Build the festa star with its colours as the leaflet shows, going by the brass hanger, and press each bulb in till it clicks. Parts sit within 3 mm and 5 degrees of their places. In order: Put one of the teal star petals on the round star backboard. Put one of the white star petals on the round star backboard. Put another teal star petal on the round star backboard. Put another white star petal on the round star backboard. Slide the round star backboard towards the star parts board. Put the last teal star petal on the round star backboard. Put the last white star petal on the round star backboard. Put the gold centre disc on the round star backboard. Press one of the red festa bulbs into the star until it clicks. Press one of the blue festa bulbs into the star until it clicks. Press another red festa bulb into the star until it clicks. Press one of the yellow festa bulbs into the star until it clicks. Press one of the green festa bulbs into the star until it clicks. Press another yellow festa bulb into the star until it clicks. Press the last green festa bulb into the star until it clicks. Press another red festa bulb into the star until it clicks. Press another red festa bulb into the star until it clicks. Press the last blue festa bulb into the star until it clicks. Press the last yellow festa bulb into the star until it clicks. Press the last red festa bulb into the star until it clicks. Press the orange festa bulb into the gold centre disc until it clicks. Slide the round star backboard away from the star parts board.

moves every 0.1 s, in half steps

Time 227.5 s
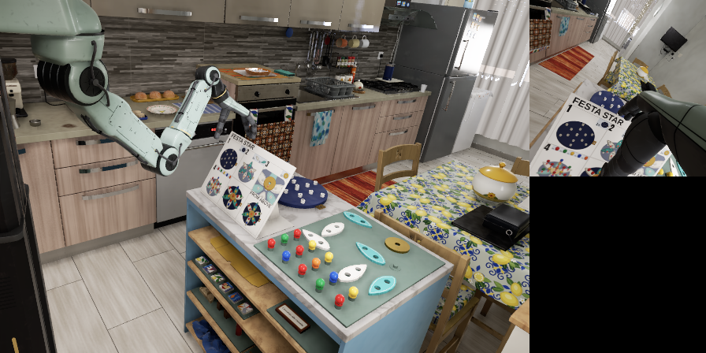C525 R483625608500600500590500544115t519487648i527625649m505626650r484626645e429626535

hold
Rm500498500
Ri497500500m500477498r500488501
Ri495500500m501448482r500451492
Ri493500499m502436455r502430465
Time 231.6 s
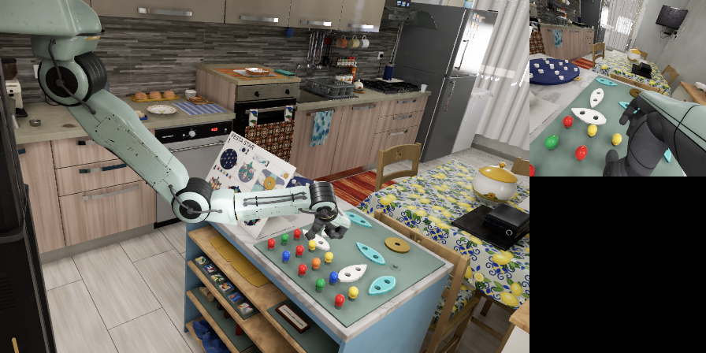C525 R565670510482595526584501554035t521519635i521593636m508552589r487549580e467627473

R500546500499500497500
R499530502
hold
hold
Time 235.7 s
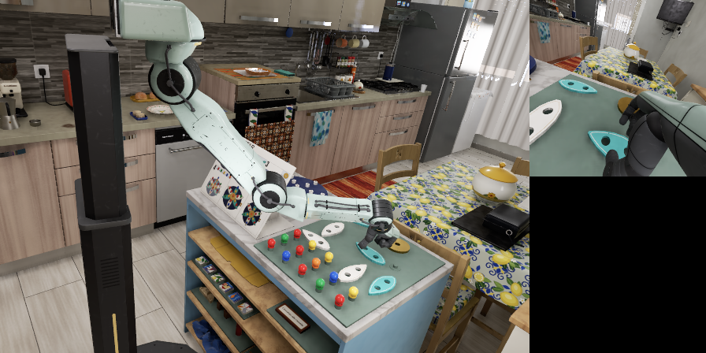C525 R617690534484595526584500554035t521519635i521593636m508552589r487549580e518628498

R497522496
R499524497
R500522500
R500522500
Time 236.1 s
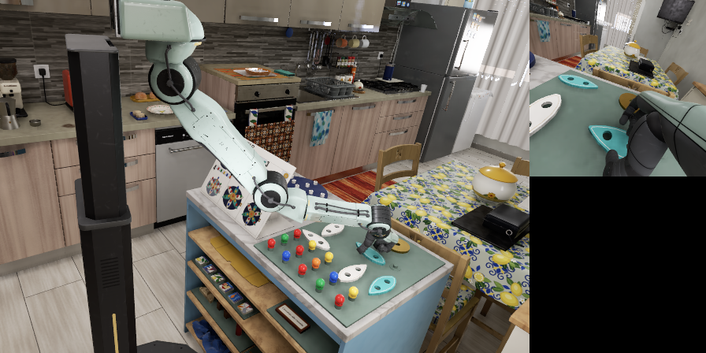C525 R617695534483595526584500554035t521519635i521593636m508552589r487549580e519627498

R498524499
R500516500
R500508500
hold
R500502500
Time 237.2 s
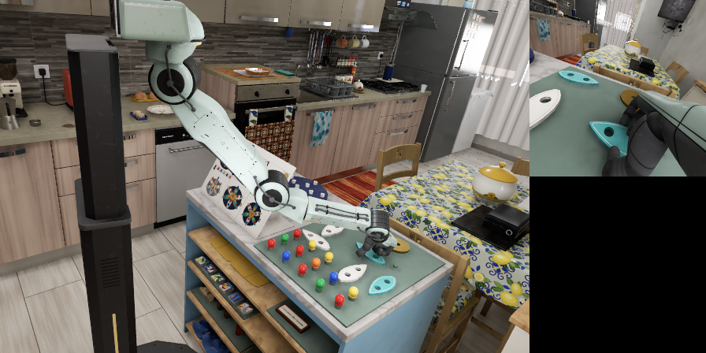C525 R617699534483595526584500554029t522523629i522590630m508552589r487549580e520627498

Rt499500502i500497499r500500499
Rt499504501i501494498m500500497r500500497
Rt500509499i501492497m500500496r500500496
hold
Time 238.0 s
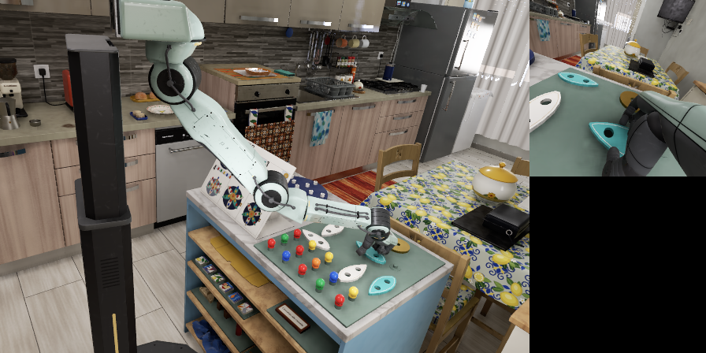C525 R617696534484595526584500554029t522522631i522588630m508552582r487549574e519627498

R497478501m500500496r500501497
hold
Rm500501497r500501497
hold
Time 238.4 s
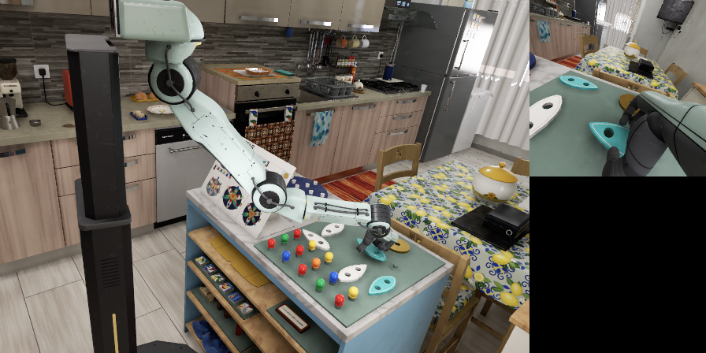C525 R617693534484595526584500554029t522522631i522588630m508552577r487550570e518628498

hold
R500494500i501491498m500501499r500501498
R500482500e503482499
R500468500e503462499
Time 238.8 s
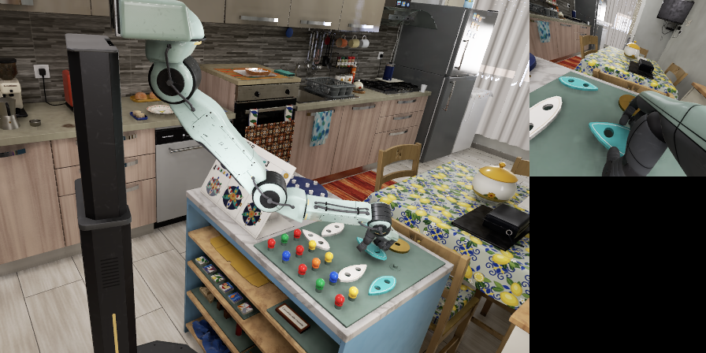C525 R617692534483595526584500554029t522523631i522588631m508554576r486551567e518627498

R500454500e503454499
R500448500e500458500
R500450500t501510496e500460500
R500456500e500460500
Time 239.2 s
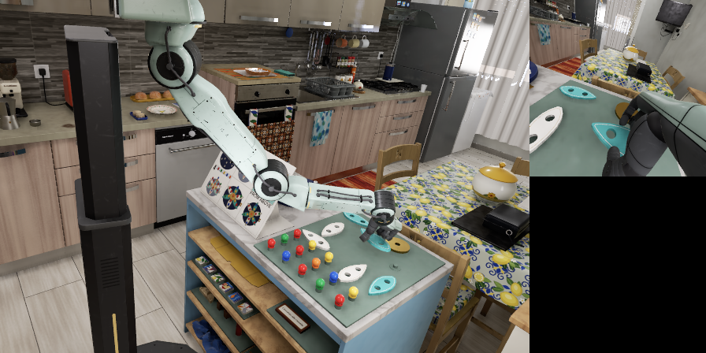C525 R617681534484595526584500554029t522523630i522588631m508554576r486552567e518617498

R500462500e500460500
R500472500e503458499
Re503472499
hold
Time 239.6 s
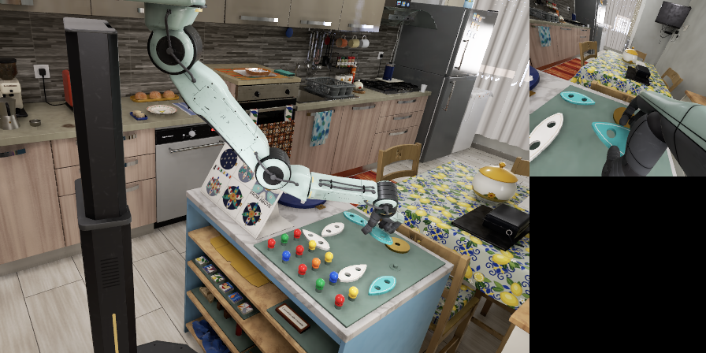C525 R617675534484595526584500554029t522523630i522589631m508554576r486552567e518609498

hold
R500498500
hold
R500494500
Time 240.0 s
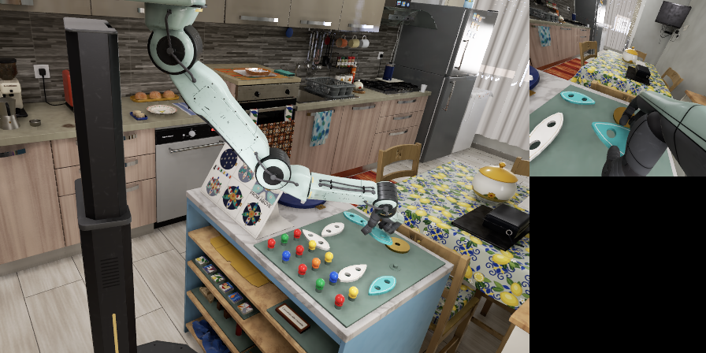C525 R617675534484595526584500554029t522523630i522589631m508554576r486552567e518609498

R500476500
R498452499
R498432499
R498416499
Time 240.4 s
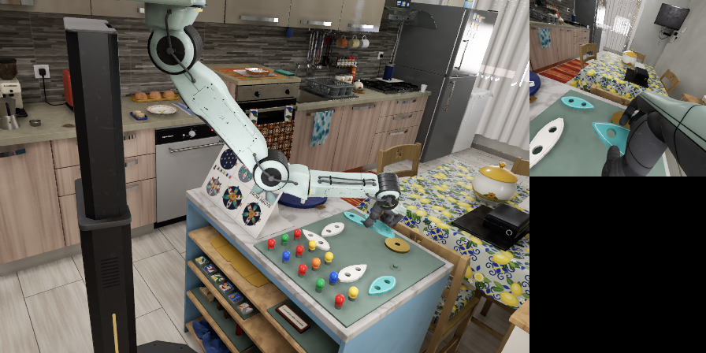C525 R617665534484595526584499554029t522523630i522589631m508554575r486552567e517610498

R496402500501500503500
R494394499
R490394498
R486394496
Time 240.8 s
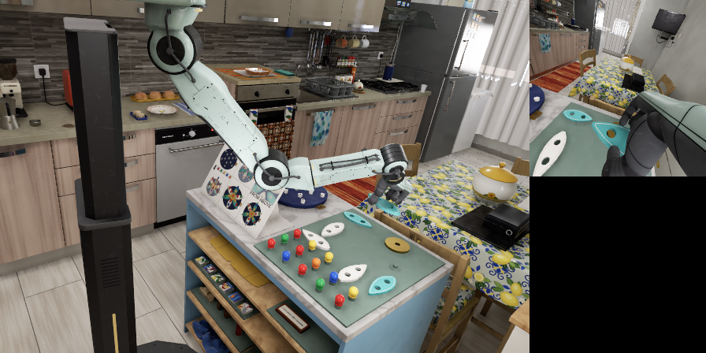C525 R615643533484595526584500554029t522523630i522589631m508554575r486552567e518610498

R482392496
R474396494
R454416489
R436438485
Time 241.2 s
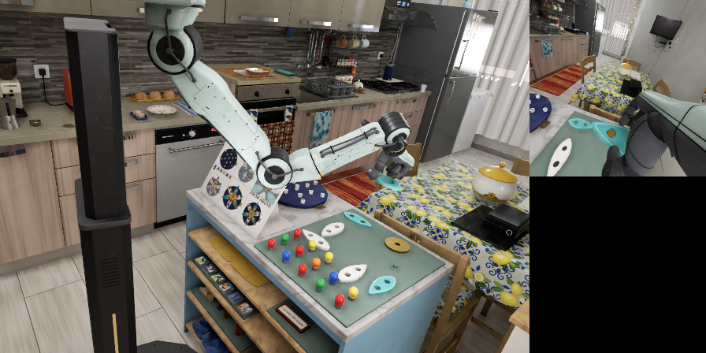C525 R608621532484595526584499553029t522523630i522589631m508554575r486552567e519609497

R428466484t500509498i502490496
R433490484
R444502487
R460502490
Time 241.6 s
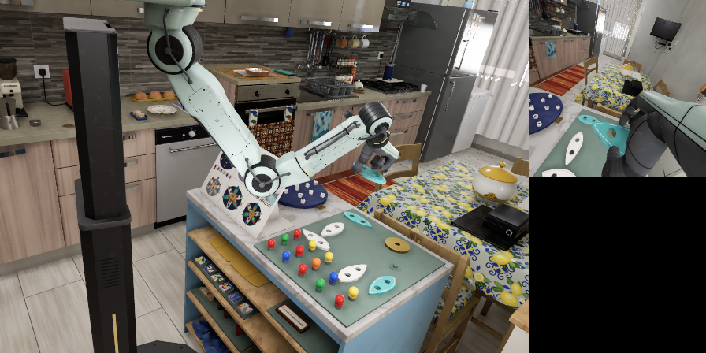C525 R594617528484595526585499553029t522523630i522588631m508554575r486552567e511615496

R480502495
hold
R500500500
hold
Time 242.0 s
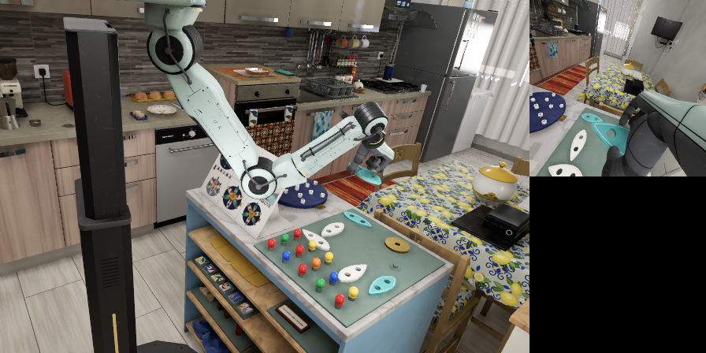C525 R591617528483595526584500554029t522523630i522588631m508554575r486552567e510616495

hold
B496500504
B490500512
B483500522
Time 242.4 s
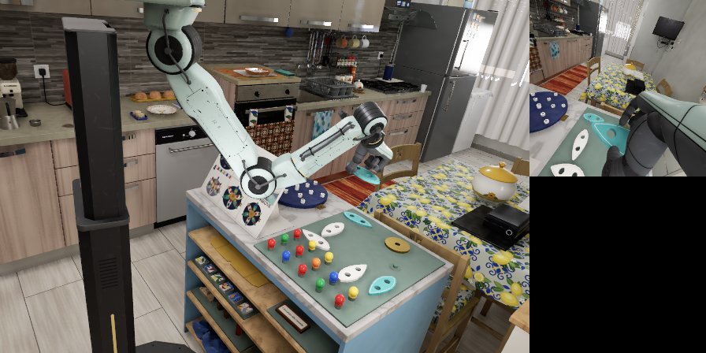C525 R590617529482595526583501555029t522523630i522588631m508554575r486552567e508616496

R493496501 B476499530
B470499538
B464499543
B459498550
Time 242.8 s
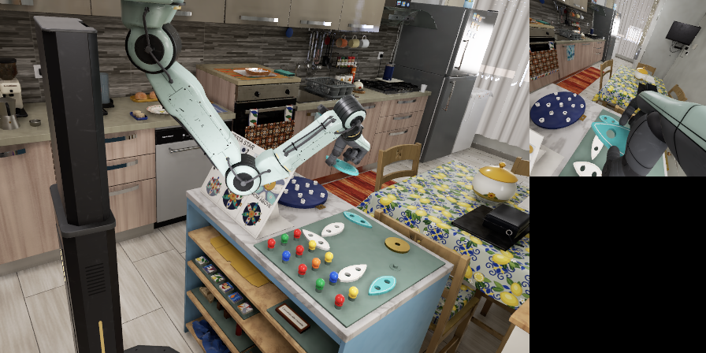C525 R572617541480595524577500564029t522523630i522588631m508554575r486552567e495616498

R498500499 B455498556
R497498500 B452497559
B450497561
B448497562
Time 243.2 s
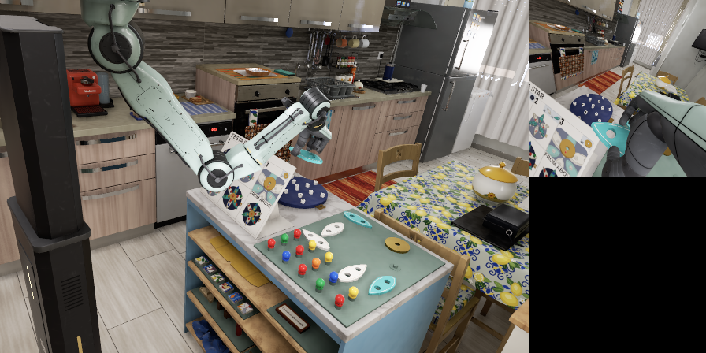C525 R542617555476595519563500577029t522523630i522588631m508554575r486552567e474616499

B447497563
B448497563
B450497561
B453497558
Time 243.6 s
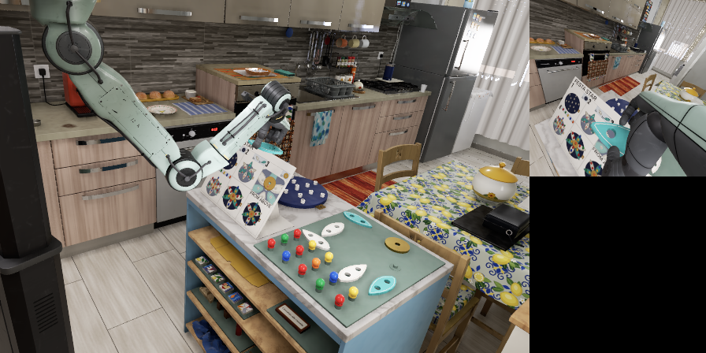C525 R507617563473595514547500588029t522523630i522588631m508554575r486552567e452616495

B456497554
B460498548
B465498540
B471499535
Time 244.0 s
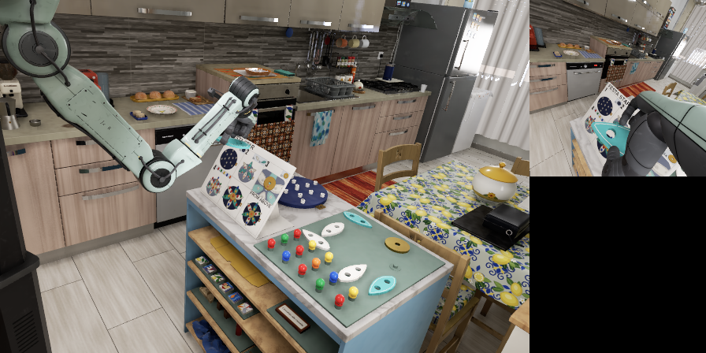C525 R479616564471595510533500594029t522523630i522588631m508554575r486552567e435616489

R503502501 B477499527
B484499519
R503502503 B491499511
R505502502 B498499505
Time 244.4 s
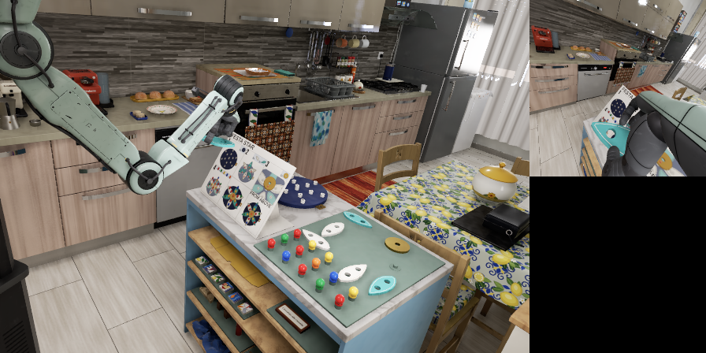C525 R468617563470595508527500596029t522523630i522588631m508554575r486552567e429616485

B504499507
B511499513
B517500521
R498502505 B522500530
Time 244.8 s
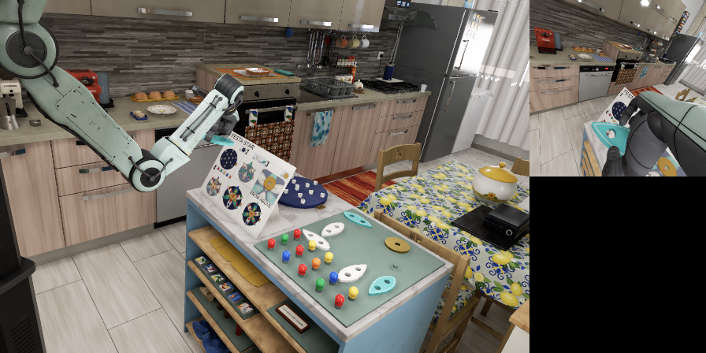C525 R466617570470595508524500597029t522523630i522588631m508554575r486552567e429616491

B528500536
B533501542
R499500503 B538501548
B542502552
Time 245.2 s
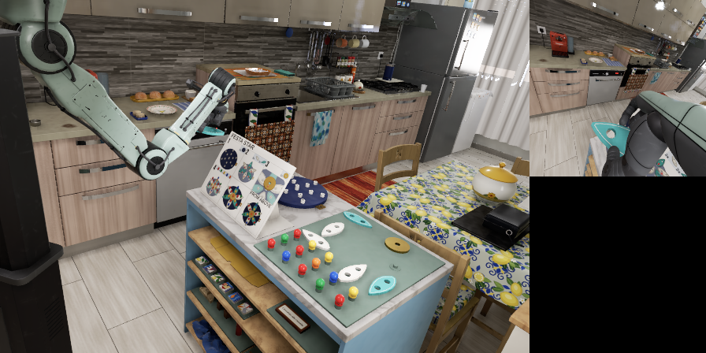C525 R453617593469595504513500599029t522523630i522588631m508554575r486552567e426616510

B547502557
B550503561
B553504565
R496500502 B555504566
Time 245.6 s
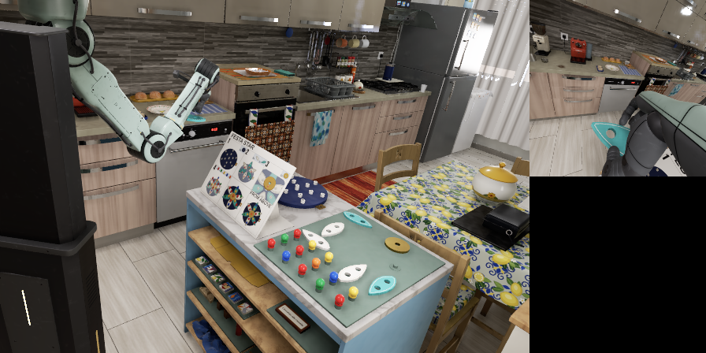C525 R429617626469595498495500600029t522523630i522588631m508554575r486552567e417616539

B557504566
B558504567
B559504567
B558505567
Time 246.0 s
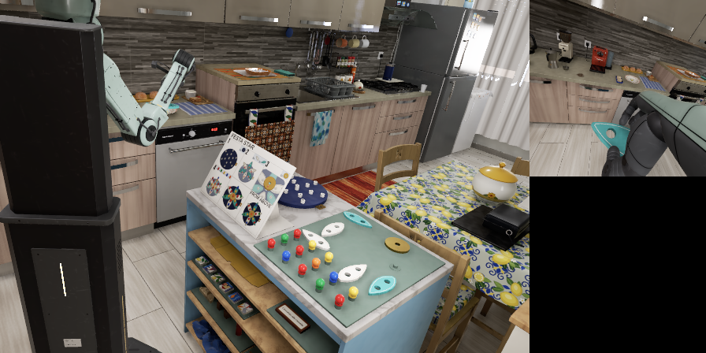C525 R395617658470595492474500597029t522523630i522588631m508554575r486552567e401616570

B557505566
B556504562
B555504559
B552504557
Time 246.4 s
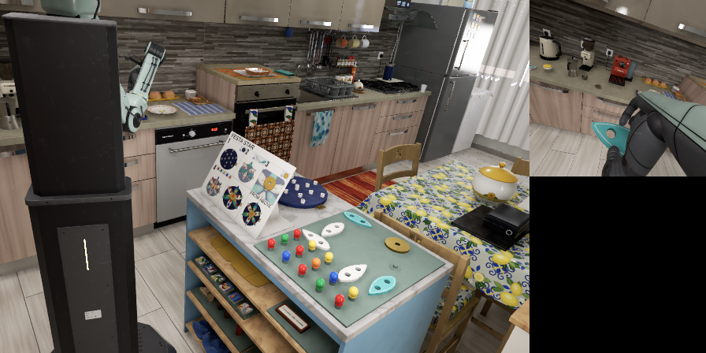C525 R354617681472595486455500589029t522523630i522588631m508554575r486552567e378616597

B548503553
B544503548
R502498496 B540503544
B535502538
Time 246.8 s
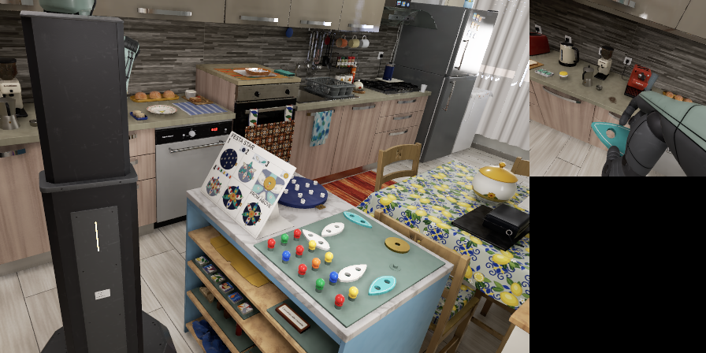C525 R320617694475595481441501581029t522523630i522588631m508554575r486552567e357616614

R504498497502500501500 B531502532
B526502528
B519501521
B513501513
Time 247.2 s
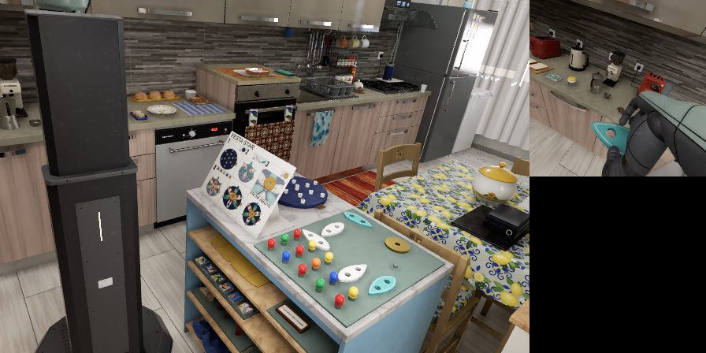C525 R300617699477595480434500575029t522523630i522588631m508554575r486552567e344616623

R505496496 B508501509
B503501503
B502501499
B505501496
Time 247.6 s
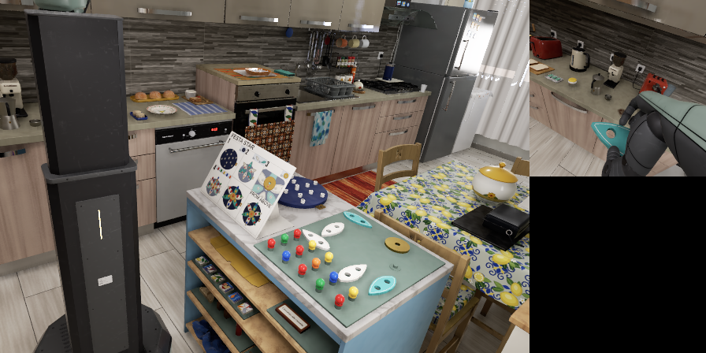C525 R298617700477595480434500575029t522523630i522588631m508554575r486552567e342616625

B510501491
B514501485
B517501478
R501502503 B521500473
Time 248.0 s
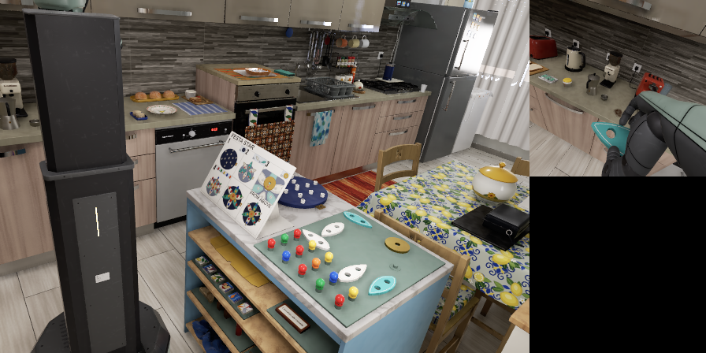C525 R299617707476595480436500577029t522523630i522588631m508554575r486552567e341616630

B524500468
B528500464
R501500503 B531499460
B534499455
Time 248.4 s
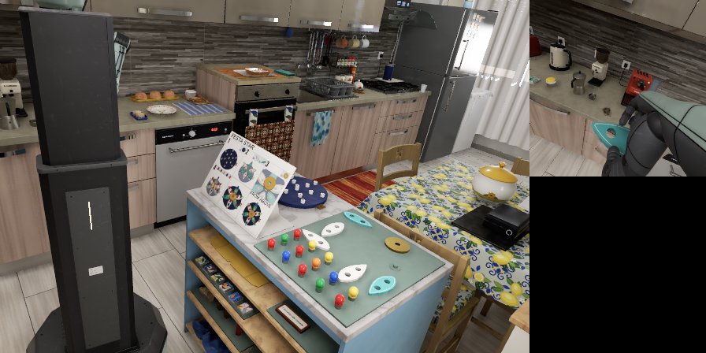C525 R307617722474595483443500582029t522523630i522588631m508554575r486552567e342616642

B537498452
B541498449
B544497447
B546497445
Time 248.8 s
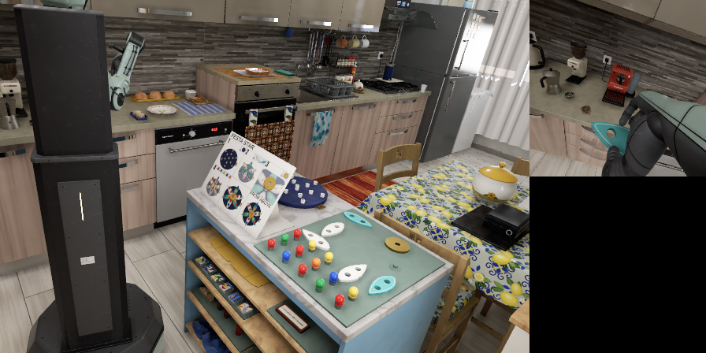C525 R322617743472595486455500589029t522523630i522588631m508554575r486552567e345616658

B549497444
B551496442
R502500501 B554496439
B556496440
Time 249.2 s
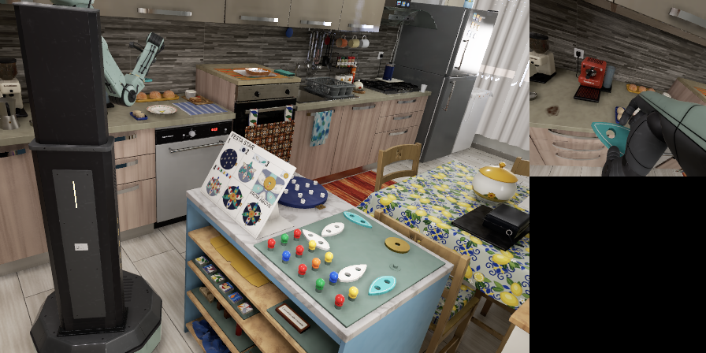C525 R344617766470595491471500596029t522523630i522588631m508554575r486552567e353616679

B558495438
B559495436
B561495438
B563495437
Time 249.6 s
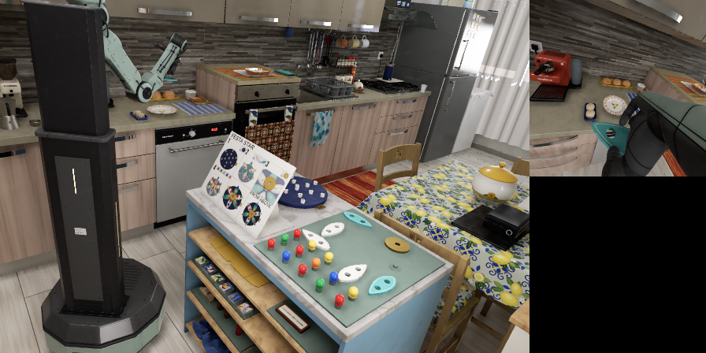C525 R374617788469595497490500600029t522523630i522588631m508554575r486552567e366616701

B564495436
B564495435
B565495434
R502500498 B566495433
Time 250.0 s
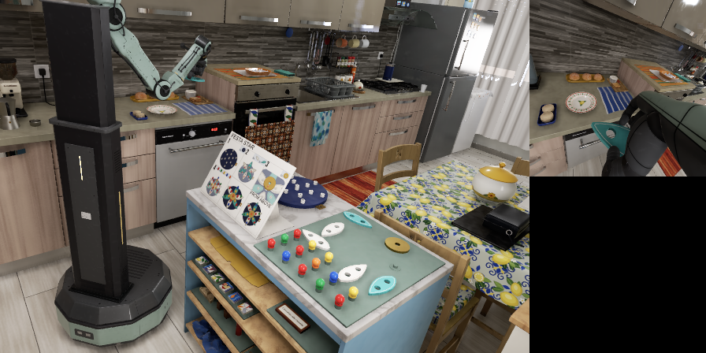C525 R411617805469595504512500599029t522523630i522588631m508554575r486552567e384616721

B566495433
B566495433
B566495433
B566495433
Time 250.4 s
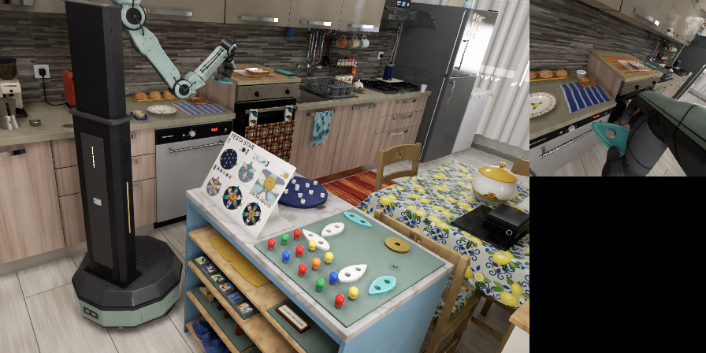C525 R451617814471595510533500594029t522523630i522588631m508554575r486552567e407616738

R502500499500502500500 B565495433
R502500499 B564495434
R501498497500500500500 B564495435
B563495437
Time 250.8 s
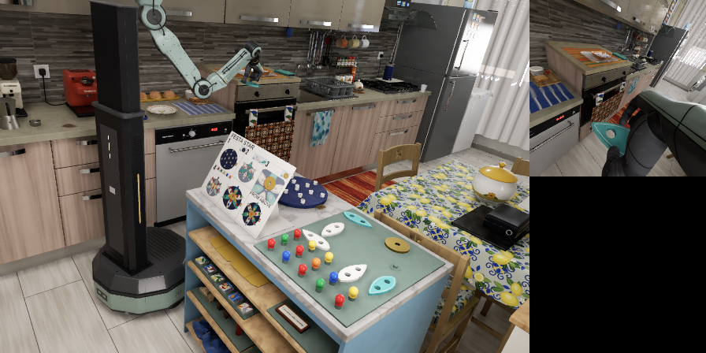C525 R492617813474595517553500585029t522523630i522588631m508554575r486552567e432616749

B561495439
B560496441
B559496443
B557496444
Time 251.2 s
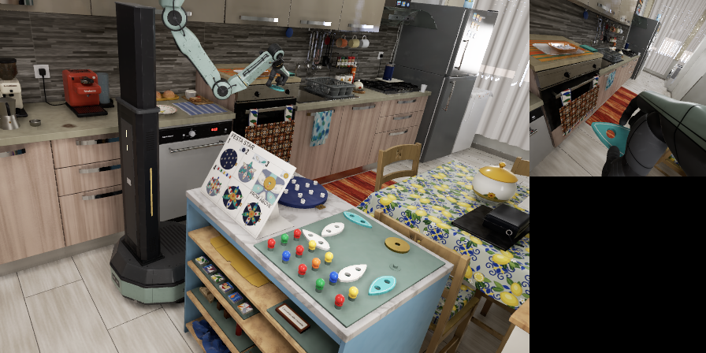C525 R529617805478595521569500572029t522523630i522588631m508554575r486552567e458616754

R500500500 B555496447
B553497450
B550497453
B548498455
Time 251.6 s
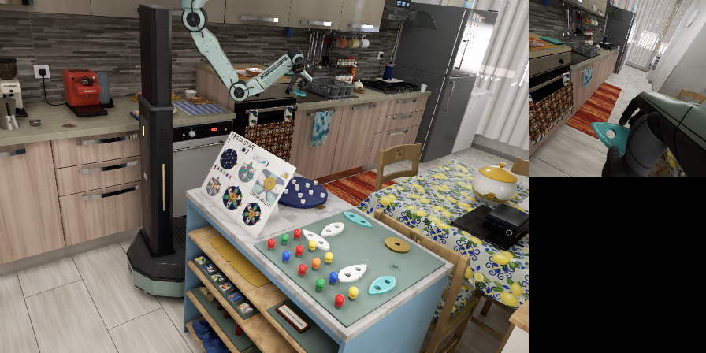C525 R560617792482595525581500559029t522523630i522588631m508554575r486552567e481616754

B545498458
B542498460
B540499463
B537499467
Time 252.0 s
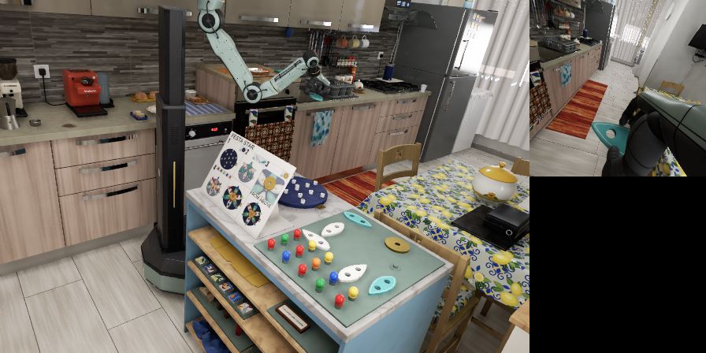C525 R583617778485595528588500547029t522523630i522588631m508554575r486552567e499616752

B534499468
B531499472
R497498501t501510497i501491498 B527500475
B523500479
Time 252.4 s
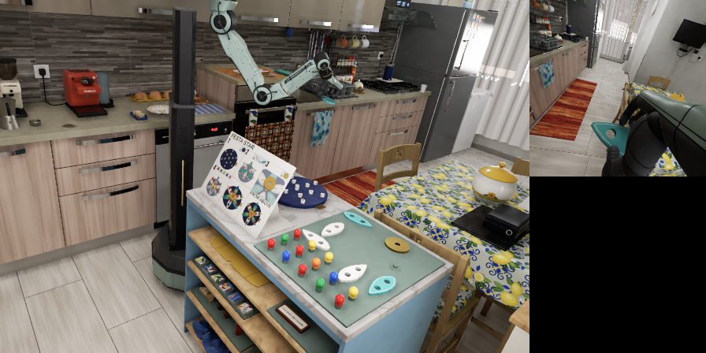C525 R598617766488595529593500538029t522523630i522588631m508554575r486552567e512616748

B521500481
B517500483
B513500486
R498500502 B510500489
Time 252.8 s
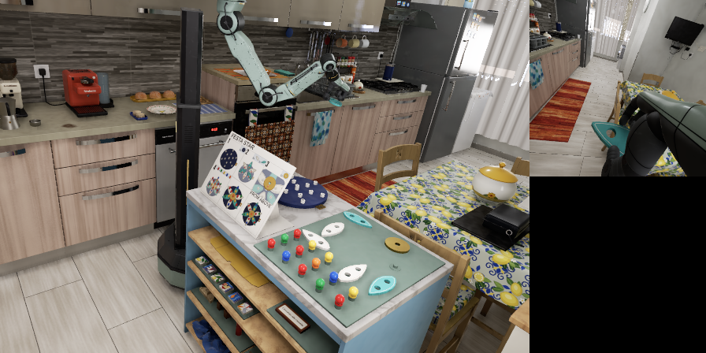C525 R606617759490595529594500533029t523524630i522589632m508554575r486552567e519616746

B507500493
B503500496
hold
R498498500
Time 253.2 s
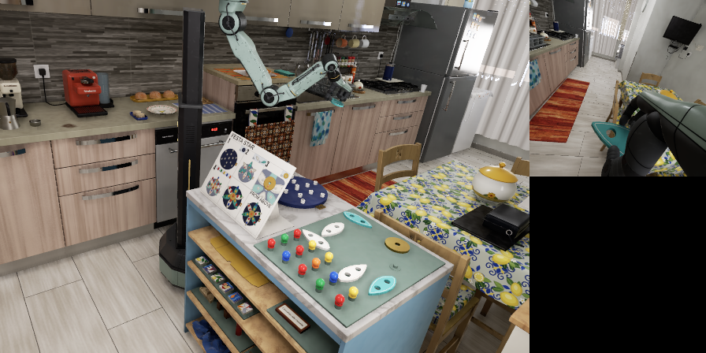C525 R608617758490595529595500532029t523524630i522589632m508554575r486552567e521616746

hold
hold
hold
hold
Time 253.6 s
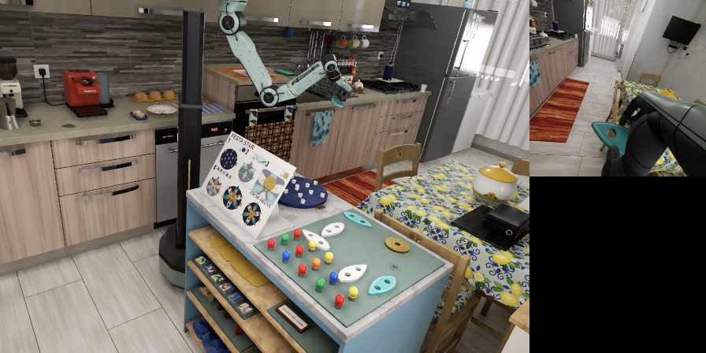C525 R608617757490595530595500531029t523524630i522589632m508554575r486552567e521616746

hold
hold
B500500498
B501500493
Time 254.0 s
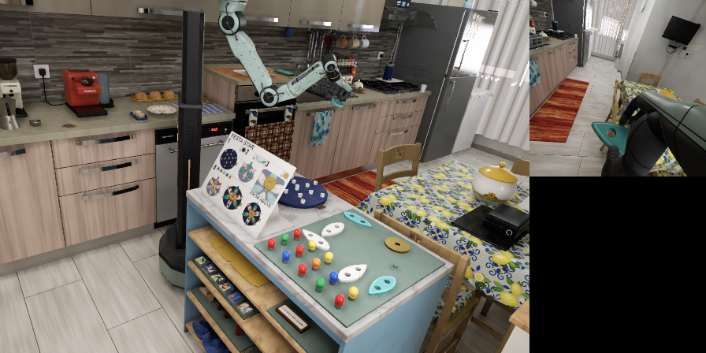C525 R608617757490595530595500531029t523524630i522589632m508554575r486552567e521616746

B501500485
B501500479
B502500473
R498500498 B503500468
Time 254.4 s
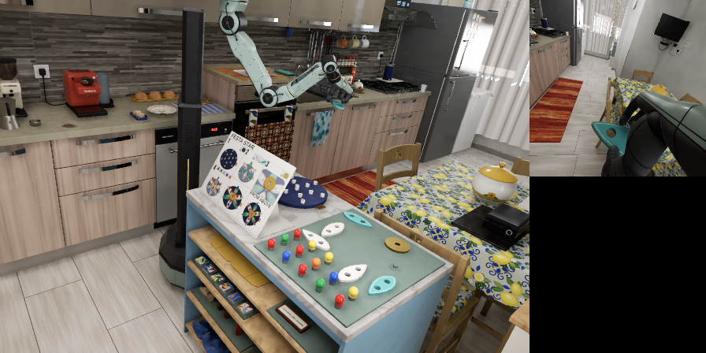C525 R608617745493595530597500524029t523524630i522589632m508554575r486552567e520616741

R500500498 B503500462
R500500498 B503500457
B504500452
B504500448
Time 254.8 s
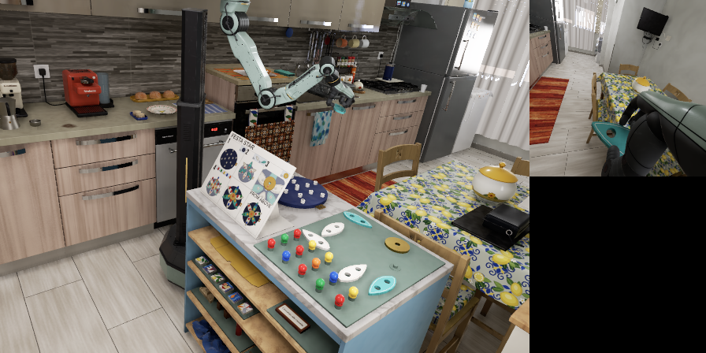C525 R606617722497595531599500510029t523524630i522589632m508554575r486552567e519616731

B504500445
B504500441
B505500438
B505500435
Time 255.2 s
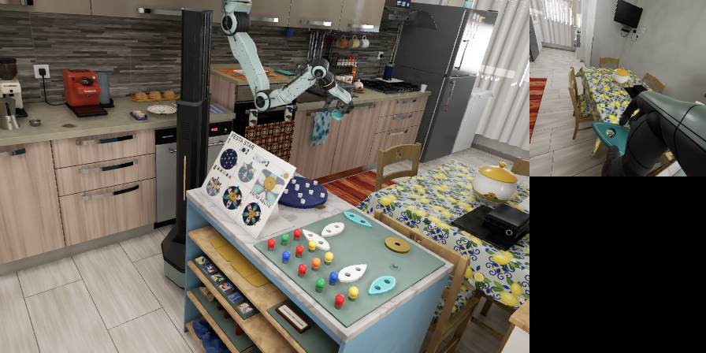C525 R598617692503595531600500492029t523524630i522589632m508554575r486552567e515616718

R500500498 B505500434
B505500433
Rt500509497i501490496 B505500433
B505500433
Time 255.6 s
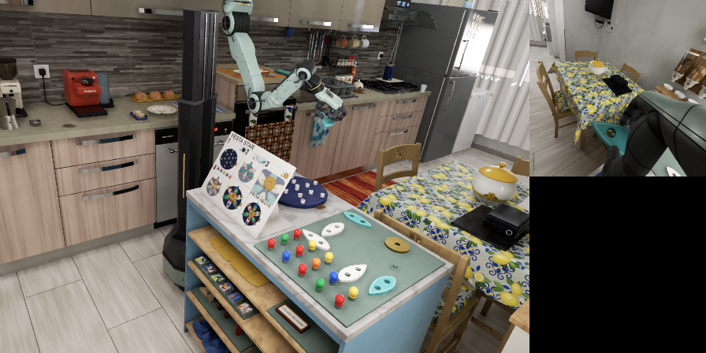C525 R583617662509595530596500471029t523523630i522589631m508554575r486552567e507616704

B505499434
B505499435
B504499438
B504499440
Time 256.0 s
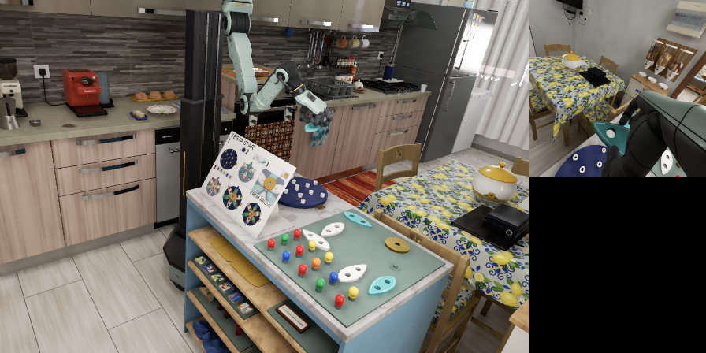C525 R563617636515595527588500453029t523523630i522589631m508554575r486552567e497616693

B504499443
B504499447
R501500502 B504500452
B504500456
